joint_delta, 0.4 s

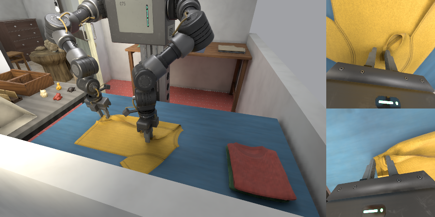R joints 82 -2 -123 70 -61 16 -17, 472 -49 22, -25 -1 -97, -5 100 0, 30. L joints 82 24 -120 79 -57 0 59, 547 242 21, -2 0 -100, -100 -5 2, 24. Torso joints 774. Base. Camera 1040 496 527, -79 -29 -54, -34 94 -1

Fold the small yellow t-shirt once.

R510521504568538362542500 L502471484420515541464499
